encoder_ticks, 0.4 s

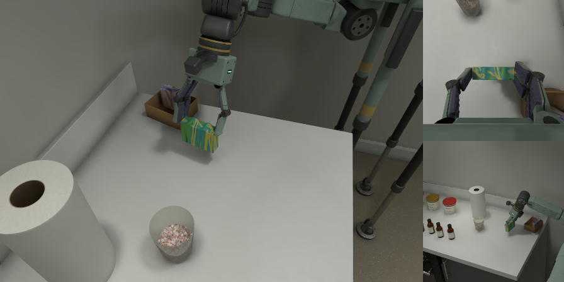R joints -27 105 -75 65 -89 85 16, 543 630 109, 9 42 -90, 98 -20 0, 81. Torso joints 593. Camera 367 1075 548, 22 -66 -72, -95 -30 -2
1742,3244,1195,2789,1033,3015,2233,81,593

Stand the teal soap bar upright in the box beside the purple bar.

1833,3246,1240,2781,1051,3054,2151,74,593
